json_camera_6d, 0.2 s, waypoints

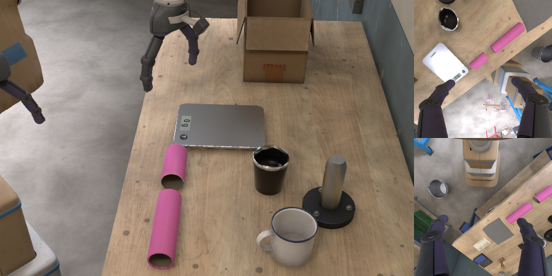R -330 -5 893, 0 77 64, 75 -43 51, 126, tips 0 -74 146, 0 74 147. L -69 -129 1095, -3 77 63, -64 47 -60, 107, tips 0 62 146, 0 -62 147. Camera 894, 0 -77 -64
{"right": {"position": [-0.330, -0.005, 0.893], "rotation": [-0.666, -0.475, 0.576, 0.746, -0.425, 0.512], "gripper": 0.126, "thumb": [0.000, -0.074, 0.146], "index": [0.000, 0.074, 0.147]}, "left": {"position": [-0.069, -0.129, 1.095], "rotation": [0.764, 0.426, -0.485, -0.645, 0.468, -0.605], "gripper": 0.107, "thumb": [0.000, 0.062, 0.146], "index": [0.000, -0.062, 0.147]}}

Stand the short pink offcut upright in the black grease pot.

{"right": {"position": [-0.329, -0.005, 0.894], "rotation": [-0.666, -0.474, 0.576, 0.746, -0.425, 0.512], "gripper": 0.126, "thumb": [0.000, -0.074, 0.146], "index": [0.000, 0.074, 0.147]}, "left": {"position": [-0.046, -0.128, 1.134], "rotation": [0.888, 0.333, -0.318, -0.455, 0.536, -0.711], "gripper": 0.099, "thumb": [0.000, 0.056, 0.146], "index": [0.000, -0.058, 0.147]}}
